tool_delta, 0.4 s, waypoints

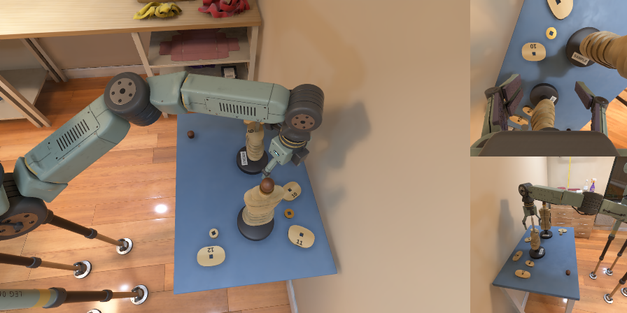R 134 578 302, -2 100 -1, -81 -2 -58, 94. Base. Camera 1518, 1 86 51, 100 -1 0

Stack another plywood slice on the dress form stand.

R541455593501500500500 B500500500
